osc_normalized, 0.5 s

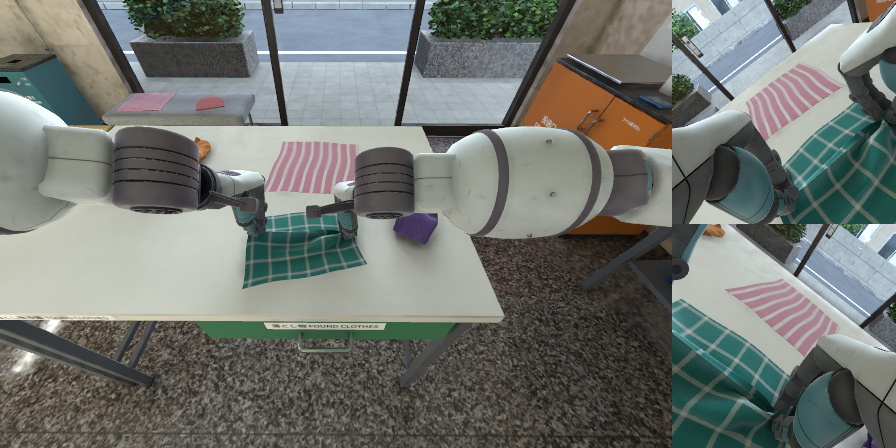R 629 -25 821, -1 0 -100, 99 15 -1, 0, tips 22 50 151, 29 70 154, 6 69 153. L 602 167 869, 2 0 -100, -99 14 -2, 0, tips 20 -50 154, 31 -59 154, 5 -60 154. Base. Head 0 48. Camera 246 0 1271, 67 0 -74, 0 -100 0

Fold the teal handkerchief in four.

[-0.085, -0.038, 0.301, 0.002, -0.013, 0.001, 1.00, 0.000, 0.000, 0.000, -0.001, -0.008, 0.001, 0.003, -0.008, 0.001, -0.009, 0.000, 0.211, 0.000, 0.000, 0.000, 1.00, 0.000, 0.000, 0.000, 0.000, 0.000, 0.000, 0.000, 0.000, 0.000, 0.000, 0.000, 0.000, 0.000, 0.000]
